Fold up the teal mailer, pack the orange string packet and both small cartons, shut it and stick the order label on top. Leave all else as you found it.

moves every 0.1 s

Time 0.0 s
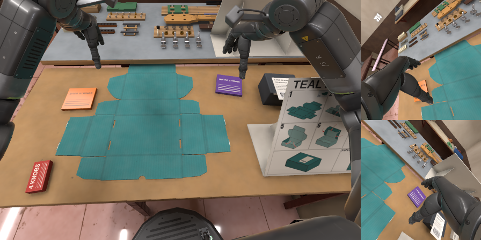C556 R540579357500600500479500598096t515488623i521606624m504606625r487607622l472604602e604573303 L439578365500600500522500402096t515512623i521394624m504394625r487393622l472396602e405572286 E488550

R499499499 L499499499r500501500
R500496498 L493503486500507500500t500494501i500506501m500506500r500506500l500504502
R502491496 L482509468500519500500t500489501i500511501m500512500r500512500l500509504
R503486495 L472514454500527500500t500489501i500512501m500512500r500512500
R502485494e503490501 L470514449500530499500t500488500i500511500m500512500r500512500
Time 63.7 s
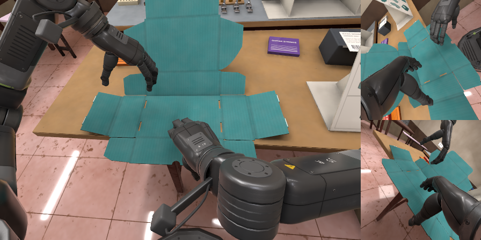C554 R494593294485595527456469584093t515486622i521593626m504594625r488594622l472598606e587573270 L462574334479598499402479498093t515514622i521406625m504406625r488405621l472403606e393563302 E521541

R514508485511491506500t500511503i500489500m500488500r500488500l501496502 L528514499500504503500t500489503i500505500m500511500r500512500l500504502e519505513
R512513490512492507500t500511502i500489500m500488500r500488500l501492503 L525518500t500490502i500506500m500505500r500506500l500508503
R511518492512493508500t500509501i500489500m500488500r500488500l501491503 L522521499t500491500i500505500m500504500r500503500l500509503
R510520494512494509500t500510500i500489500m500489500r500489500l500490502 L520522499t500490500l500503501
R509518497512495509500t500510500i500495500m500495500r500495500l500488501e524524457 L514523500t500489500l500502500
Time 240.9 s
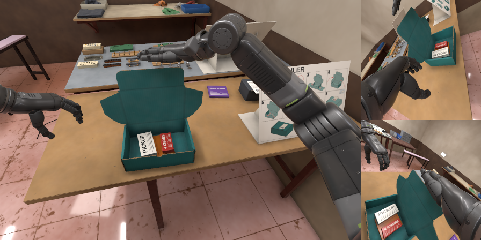C544 R486568365465594505426469560029t556604574i527643597m504653602r483645598l460622585e580569315 L414593339508599508429511431067t515494624i521412626m504412625r488412622l472409609e375582254 E490540

hold
R503499501
hold
R503499500
hold
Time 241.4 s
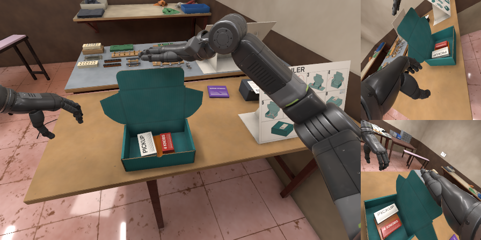C544 R487568366465594505426469560029t556604574i527643597m504653602r483645598l460622585e580569315 L414593339508599508429511431067t515494624i521412626m504412625r488412622l472409609e375582254 E490540

hold
hold
R501510496
R502519493
R503520487501500501500
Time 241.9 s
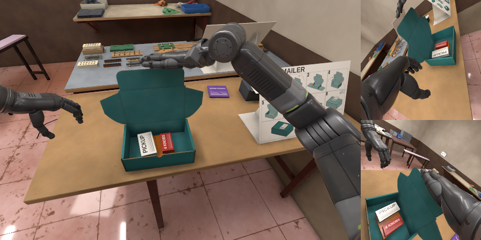C544 R487573364465594505426469560029t556604574i527643597m504653602r483645597l460622585e582571314 L414593339508599508429511431067t515494624i521412626m504412625r488412622l472409609e375582254 E490540

R504513481
R505508475502500501500
R506506474504500501500
R505511475509500501500
R504516477514500502500
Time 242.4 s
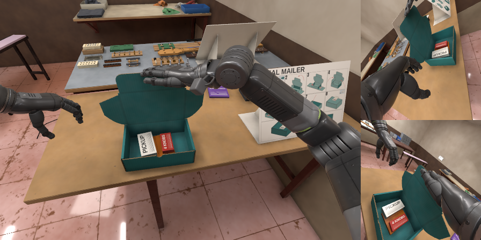C544 R489579353463592515427461557029t556604574i527643597m504653602r483646596l460623584e590577309 L414593339508599508429511431067t515494624i521412626m504412625r488412622l472409609e375582254 E490540

R504520481517500503500l501499501
R503524485520500503500m500499501r500499502l501499501
R502525491521500503500l501499501
R501527496521500503500l500499502
R500529500520500503500m500499502r500496504l500499502
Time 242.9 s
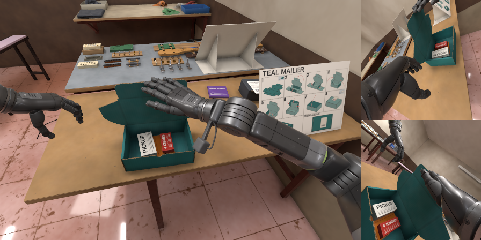C544 R490589349457577548431438537029t556604574i527643597m505653602r482649593l460626581e598591298 L414593339508599508429511431067t515494624i521412626m504412625r488412622l472409609e375582254 E490540

R500533503520500503500m499500501
R499537506518501503500r500494507
R499542511516501502500m499500500r501495506
R498545516514501501500m500499501r501493508l501495508
R498546521512501500500m501499501r502492510l502493510
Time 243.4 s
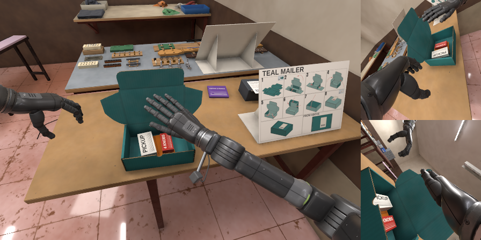C544 R489605354453553570435425513029t556604574i527643597m504653602r482645597l460624584e596610282 L414593339508599508429511431067t515494624i521412626m504412625r488412622l472409609e375582254 E490540

R496530522513501501500r501497504
R497525522510501501500r500500501l500499501
R496521524506500501500r500501499l500501499
R497517524503500500500
R498510516
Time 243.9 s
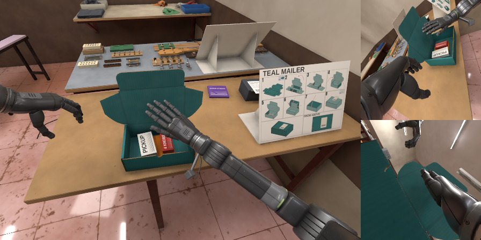C544 R487617366452543577436423504029t556604574i527643597m504653602r482644597l460623585e585618279 L414593339508599508429511431067t515494624i521412626m504412625r488412622l472409609e375582254 E490540

hold
hold
hold
hold
R501499500
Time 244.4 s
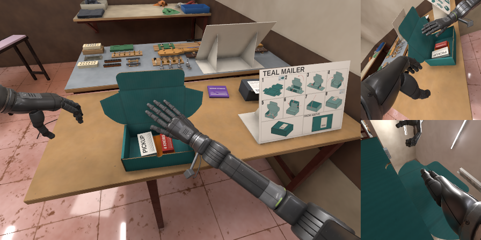C544 R487617366453543577436423504029t556604574i527643597m504653602r482645597l460623585e584618279 L414593339508599508429511431067t515494624i521412626m504412625r488412622l472409609e375582254 E490540

hold
R501499499
hold
hold
hold
R503480485490500499500
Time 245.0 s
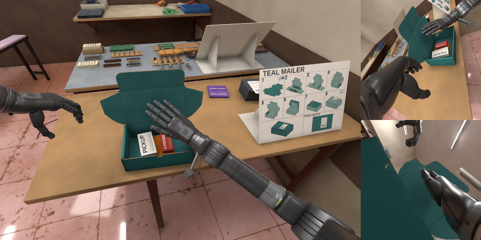C544 R487617366453544576436423505029t556604574i527643597m504653602r482645597l460623585e584618279 L414593339508599508429511431067t515494624i521412626m504412625r488412622l472409609e375582254 E490540

R506462471480500497500
R508452462475501496500
R507455463474501496500
R505453474474500496500
R503449488474500495500
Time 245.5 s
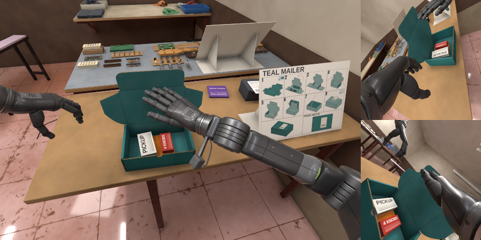C544 R489594350458576550432437537029t556604574i527643597m505653602r482645597l460623585e598597293 L414593339508599508429511431067t515494624i521412626m504412625r488412622l472409609e375582254 E490540

R501445503474500495500
R499445513474499496500
R497452524474499496500
R495466531475499496500
R494486534478500497500
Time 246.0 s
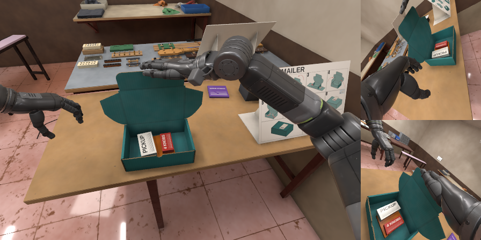C544 R488573359465593511427465559030t556604574i527643597m505653602r483645597l460623585e590572310 L414593339508599508429511431067t515494624i521412626m504412625r488412622l472409609e375582254 E490540

R494503534483500498500
R497517520490500499500
R500520502498500500500e501507498
R504517485503500501500
R506511476506501502500
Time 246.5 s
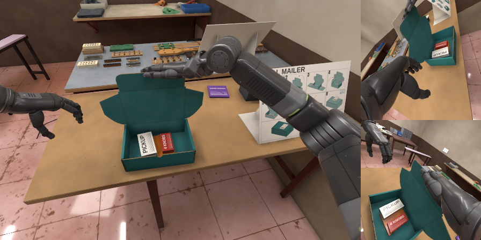C544 R488581362466594501426472562030t556604574i527644596m505653602r482645597l460623585e585572313 L414593339508599508429511431067t515494624i521412626m504412625r488412622l472409609e375582253 E490540

R506513473511501502500
R505517475516500502500
R504521481520500503500
R503524487523500504500i500498503
R502525493525500503500i500498503
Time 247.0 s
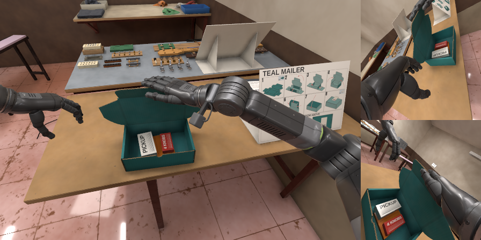C544 R489589354459585533430448548031t556604574i528647593m505654602r483645597l460623585e596582304 L414593339508599508429511431067t515494624i521412626m504412625r488412622l472409609e375582254 E490540

R501525497524500503500i499497505l499501499
R500519500515500501500
Ri499493508
R500504503500501499500i499493508l500500499
Ri500493507
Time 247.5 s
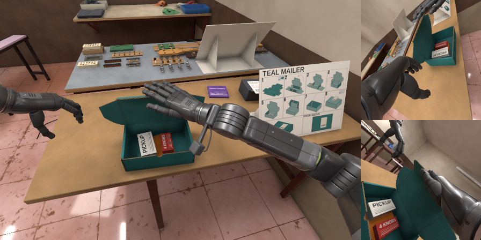C544 R489593354457576548431438537030t556604574i526644595m505654602r483645597l460624584e598591297 L414593339508599508429511431067t515494624i521412626m504412625r488412622l472409609e375582254 E490540

Ri500495506
R501504502500501499500i500495506l500501499
R502508504506500500500i500496505
R502514507514499501500
R502521508519499502500l500501498
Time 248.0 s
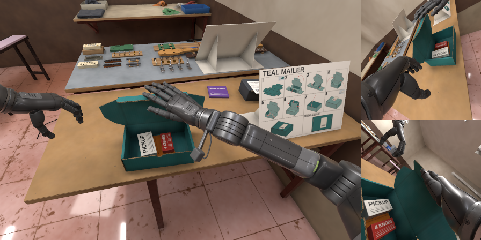C544 R489596355454568557432432528029t556604574i527643597m505654602r483645597l460624585e598595295 L414593339508599508429511431067t515494624i521412626m504412625r488412622l472409609e375582254 E490540

R502526508520500503500
R501530508519500503500
R501533509517501502500l500501499
R500532511514501502500
R499531514512501502500i499498502
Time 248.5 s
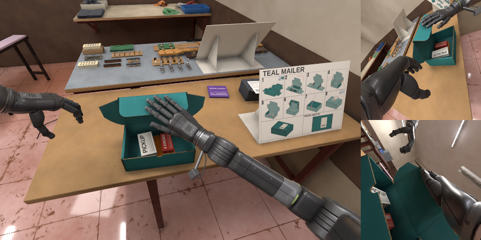C544 R488609360451546574436423506030t556604574i526643597m505654602r483645597l460623585e592613281 L414593339508599508429511431067t515494624i521412626m504412625r488412622l472409609e375582254 E490540

R498528519l500501498
R498525522
R499517518l500499501
Ri501498503
Ri501500500m500499501r500499502l500499501
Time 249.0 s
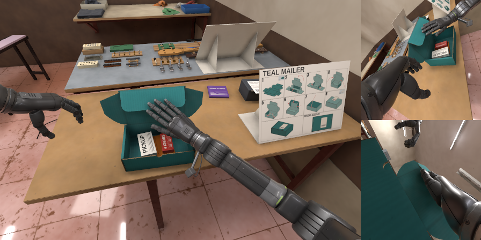C544 R487616367451542576437422502029t556604574i526641600m504654601r482646596l459623585e585617280 L414593339508599508429511431067t515494624i521412626m504412625r488412622l472409609e375582254 E490540

Ri501502497l501500500
Rm500499501r501498503l501499501
Ri500502498l501500499
Ri500501499r501499501l501500499
R501502500l501500498 L501499500500499500500
R503495491l501500498 L503499502500495495500
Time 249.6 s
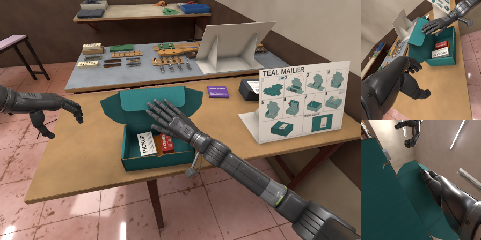C544 R487616367451542576437422502029t556604574i527643597m504653602r482645597l460623586e585618280 L414593339508599508429511430067t515494624i521412626m504412625r488412622l472409609e375582254 E490540

R504486480499502499500r501498502l501501497 L505500504500489489500
R505479475497502499500l500502496 L505501505501486485500
R506475475494501499500r499500500l499502495 L506501505502485485500
R514476478493500499500r499501499l499503494 L506501505502485485500
R525479482494500499500l499503494 L506502505501485485500
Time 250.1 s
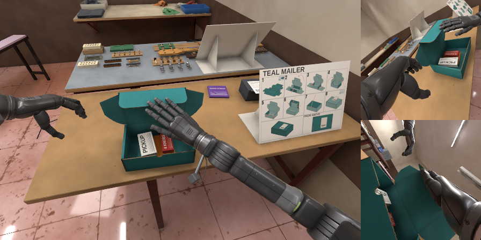C544 R490607355453548574436424509029t556604574i527643597m504653602r482644598l460624585e594614278 L418594342528595514451527417067t515494624i521412626m504412625r488412622l472409609e375588249 E490540

R541487487496500499500l499503495 L507502505501485485500
R553494492497500501500l500501498 L507502505501485485500
R552498498495502507500l500500499 L507501504501486485500
R542498503491505514500 L507502504501486485500
R528498507487507520500l500501499 L507503505501485485500
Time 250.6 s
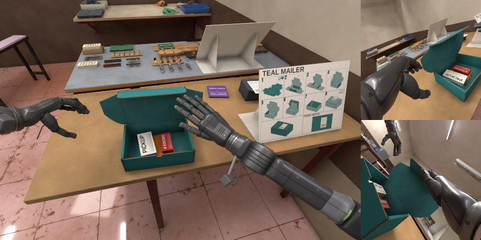C544 R512603352451552570443420519029t556604574i527643597m504653602r482645598l460623585e611606267 L421595345548584525483537409067t515494624i521412626m504412625r488412622l472409609e376594242 E490540

R517498510485508522500 L506503505502485485500
R510497511485509522500 L506502505502485485500
R507497512485509522500 L506502505501485485500
R505497511485509523500 L507503505501486485500
R504498511485509523500 L507503505501485485500
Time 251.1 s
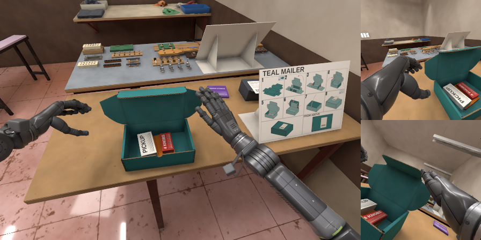C544 R518602358440548564482414547029t556604574i527643597m504653602r482645598l460624584e600619258 L425596349560568542518539410067t515494624i521412626m504412625r488412622l472409609e381603237 E490540

R503498510485509522500 L508503504501485485500
R502497511485508522500 L508503505501485485500
R502497511485508522500 L508503505501486485500
R502497511484509522500 L508503505501485485500
R502498510484509522500 L508503505501485485500
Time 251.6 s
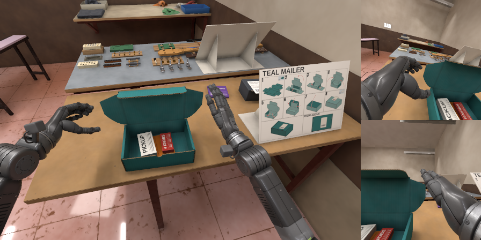C544 R519601363432540561522432569029t556604574i527643597m504653602r482645598l460624584e578631254 L429597352563551559551531420067t515494624i521412626m504412625r488412622l472409609e397619236 E490540

R501497510485508522500e451511497 L508503505501485485500
R501497510486508522500e457507501 L508503505501485485500
R501497511485509522500e463503504 L509503505501485485500
R502498511485509522500e469501507 L509503505501485485500e549516503
R501497510485508522500e473499509 L509502505501485485500e541510503
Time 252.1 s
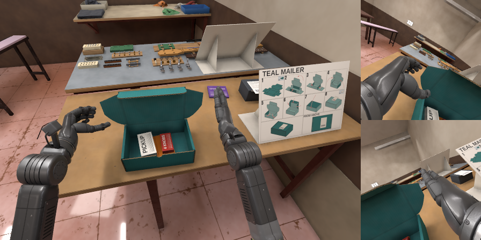C544 R519600369427528562554468578029t556604574i527643597m504653602r482645598l460624584e557634254 L432598355556533576576515437067t515494624i521412626m504412625r488412622l472409609e423631238 E490540

R501498510485508522500e477498511 L509503505501485485500e535507503
R501497510485508521500e481497513 L509502505502486486500e533504504
R501498507490506514500e489497510 L507502504501491491500e522502503
L503500502500496496500e509501502
L500499500
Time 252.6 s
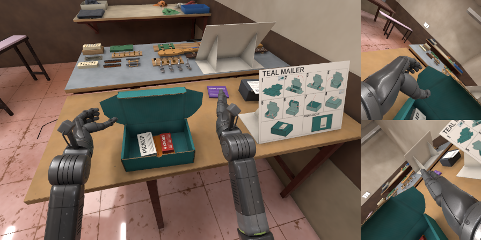C544 R520599373427520566567501574029t556604574i527643597m504653602r482645598l460624584e550633258 L435599358546521586588500453067t515494624i521412626m504412625r488412622l472409609e436633239 E490540

hold
hold
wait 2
R499499500 L501499500
hold
hold
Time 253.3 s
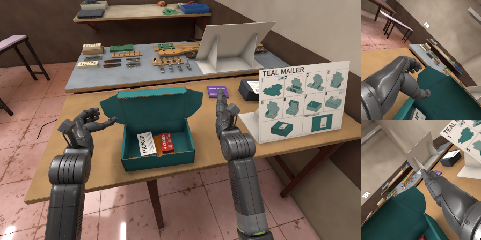C544 R520599373427520566567500574029t556604574i527643597m504653602r482645598l460624584e550633259 L435599358546521586588500453067t515494624i521412626m504412625r488412622l472409609e436633239 E490540

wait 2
Lt500504501i501495501m500498501r500505499l500501500
Lt500510501i502491501m501492501r500523492l502517502
Lt500514499i503485499m502486500r501544470l505539492
Lt500513497i502490498m502485499r502540456l507550466
Lt500508498i501493498r502521457l504531452
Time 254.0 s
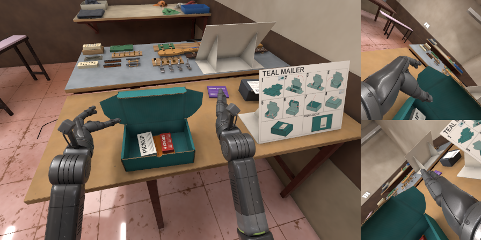C544 R520599373427520566567500574029t556604574i527643597m504653602r482645598l460624584e550633259 L435599358546521586588500453096t515510623i523398625m506397625r489459583l479460588e436633239 E490540

Lr501504475l501509463
Ll500499485
Lm500499500r500499497l501500498
Rt501499501i500499501l499500499 Lr500500499l501500498
Rt516486508i499493508m500496504r500495505 Lr500500499
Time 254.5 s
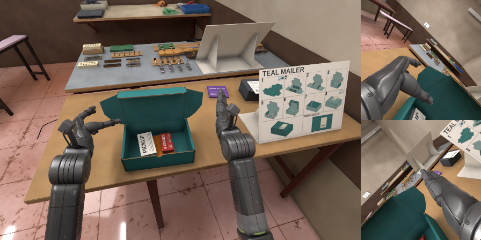C544 R520599373427520566567500574030t557603575i527642598m504653602r482645598l460624584e550633259 L435599358546521586588500453096t515512623i524396625m506394625r490460567l479462561e436633239 E490540

Rt522459526i498480518m501482514r502467520l501485513
Rt506430541i498472522m502471519r505418512l509446518 Ll500500499
Rt465413542i498473518m502462517r507405471l517422491
Rt445424524m501474509r506436452l516436460
Rt455454507i499490504m500484503r503479462 Ll500499499
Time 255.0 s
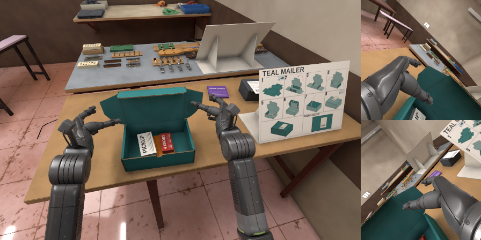C544 R520599373427520566567500574093t533502626i524609623m506611625r490540577l478540572e550633259 L435599358546521586588500453096t515512623i524396625m506394625r490460566l479462560e436633239 E490540

Rt478477498l505498479
Rt491491498i500498501r500499494l501499494 L500499500
Rt493496498r500500495l501500497
Rl500500498
Rt497500500
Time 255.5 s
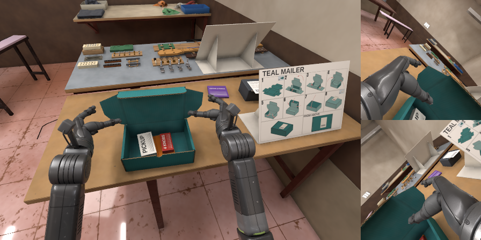C544 R520599373427520566567500574096t516488623i524606624m506607625r490540567l479539560e550633259 L435599358546521586588500453096t515512623i524396625m506394625r490460566l479461559e436633240 E490540

hold
hold
hold
R490498513e500496514 L504499516501501500500e491495513
R480498523499501500500e500493525 L510499530e484491524
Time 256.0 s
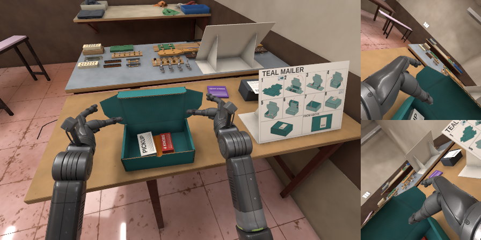C544 R517598376427520566567500574096t515488623i524606624m506607625r490540567l479539559e549633261 L436598363547521586588500452096t515512623i524396625m506394625r490460566l479461559e435632242 E490540

R476499516e499494519 L516499526501501501500e488491522
R478500499e500499504 L520500509e495496509
R486500481e510503492 L519500489e491500494
R493499470e520505486 L516499475e484502485
R491501467e522504484 L519500471e482502482
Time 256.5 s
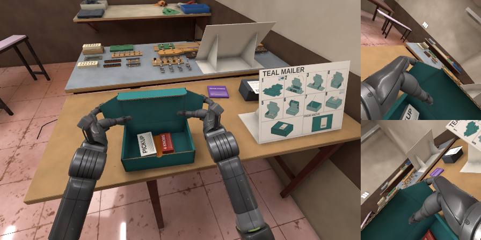C544 R510599371428521567568501573096t515488623i523611622m506607625r490540567l479539559e553632262 L445599361546521586588501453096t515512623i523392623m506394625r490460566l479461559e428631243 E490540

R486502469i500494502e519503487 L523501474e485501486
R481502473i500493503e515501492 L526502479i501503501e492501491
R477501476i500494502e514500498 L528502483500502500500e497501495
R478497478500493499500i500495502e523496506 L528498486500508500500e491498497
R481495480500487500500e528494509 L524495487500512500500e483495499
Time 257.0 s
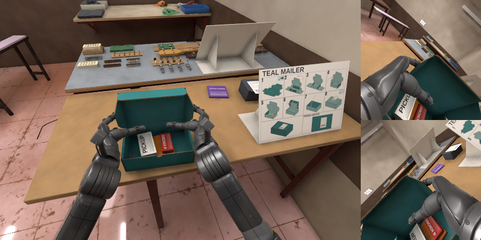C544 R501599358425521563564500577096t515488623i523607624m506607625r490540567l479539559e562633259 L458599352552521583585501447096t515512623i523395624m506394625r490460566l479461559e424631239 E490540

R488495487500489500500 L515494491500510500500e485496500
Ri501495502
L502498499
Ri502495502
hold
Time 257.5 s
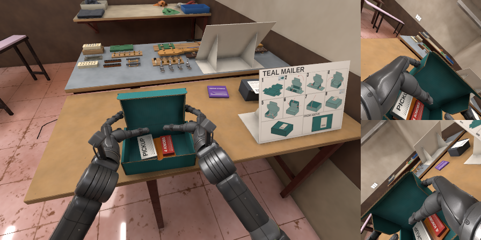C544 R498598356421521557559501581096t515488623i523606624m506607625r490540567l479539559e567632261 L460599350557521580581500442096t515512623i523394624m506394625r490460566l479461559e420630239 E490540

Li502500500
hold
R509498500500497499500t500505501i501493501m500494500 L492498498500503501500t500495501i501507501m500506500
R525497500500493498500t500511501i500489501m500488500 L477496493499507502500t500489501i501513501m500512500
R537495500499490497500t500511501i500493501m500487500 L465494489498510502500t500489501i500509501m500512500
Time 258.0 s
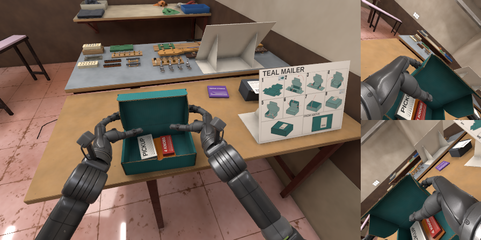C544 R505598356418523552554500584087t515496624i524598625m506598625r490540567l479539559e574630262 L455598348561523576578501437086t515504624i524404626m506402625r490460566l479461559e414628237 E490540

R542495500498489496500t500512500i500503500m500487500e570469507 L461494487497511503500t500487500i500496499m500512500e434467484
R539494504498487495500t500512500m500488500e573457511 L463494491496513504500t500488500i500491499m500512500e431455487
R534494510498482492500t500512500m500488500 L465493499495518507500t500488500m500512500
R526493516497479490500t500505500i500493501m500498500r500501499 L471493507494521509500t500497500i500507500m500501500
R519493520497479489500t500516499i499485501m500494499r500500498l500500498 L477493513494521510500t500499500i500502500m500501500
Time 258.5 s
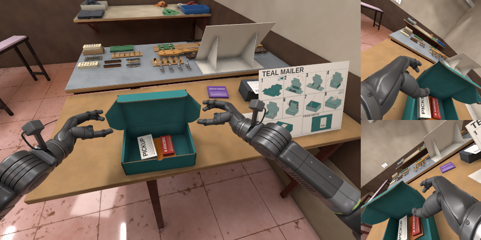C544 R520596360410536525526499596064t515511624i524598626m506584625r490540566l479539559e609605270 L439596346577536553556502417067t515490624i523401626m506415625r490460566l479461559e380603234 E490540

R513494520498480489500t500503500i500497500m500497500r500501500l501500500 L482494515494520510500t500497500i500505500m500503500
R510494519498481490500i500498499l500500501 L485494515495519509500i500508500
R508494518499482490500i501494499r500500501e502469524 L487494515496518509500i500512500e491465521
R504494517500481490500i500490499e489489524 L490495515497518510500i500511500e502485525
R498496517501478489500i500489500e477502529 L496496517497522511500i500510500e511499532
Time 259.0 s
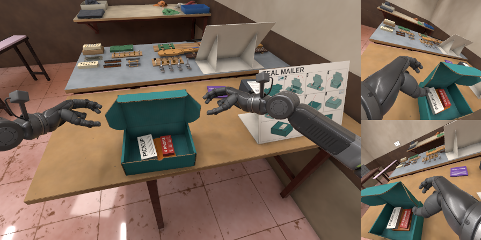C544 R525594368415552494493499600054t515514624i524585625m506580625r490540566l478539560e616584284 L432594353582553523525502403055t515487624i523414626m506419625r490460566l479461559e370580244 E490540

R492496517502475488500t500512498i500497500m500494499r500500498l501500499 L503496518498525512500t500496500i500499500m500502500r500500499
R487497516504473488500t500499500m501500500r500500499l501500500 L508497519500527512500t500501500i500500499m500501500r500501500
R484498514505473488500i500498500 L511499519501526513500t500501500i500500499r500501500
R483499513506474488500r500500501 L512499518502526513500t500497500i500505500m500501500r500500499
R484499511505478490500 L511499515502523512500t500501500m500499500r500499500
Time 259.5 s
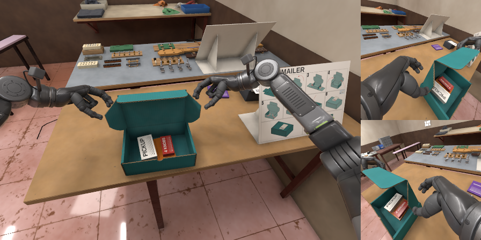C544 R518594375438570464448498586051t515514624i524581625m507580625r490540566l479539560e597582302 L436594361570570486478503402050t515485624i523418625m506421625r490460565l479461559e382580267 E490540

R491499506503487494500 L507499508501514507500t500501500
hold
Li500501500
R500498498501500500500
hold
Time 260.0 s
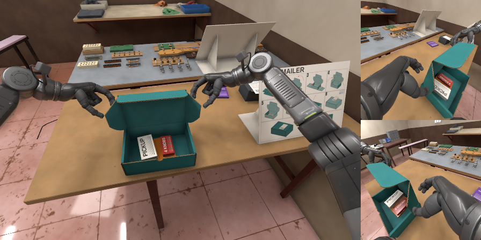C544 R517594376443572461442498581052t515513624i524580625m507580625r490540566l479539560e590580307 L437594363566573482471502404052t515487624i523420625m506420625r490459566l479461559e387577273 E490540

hold
R486499500 L514499504
R472498498 L527499506500499500500
R465499493501499500500 L536499505
R469500489503500500500 L534500500503499500500
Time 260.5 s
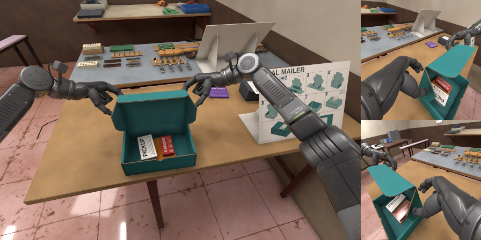C544 R508594375443572461441498581052t515513624i524580625m507580625r490540566l479539560e586581309 L445595365566573482472502404053t514487624i523420625m506420625r490459566l479461559e390578276 E490540

R480501484509500501500 L525501491509500501500e495507492
R492502479515500503500t501501500 L515503483515500503500t501498500
R500504478518501503500t501502500e527514479 L508504479518500503500
R502506478518501503500 L506506478518500503500
R503508480518500503500t501502500 L504507479518500503500t502498500
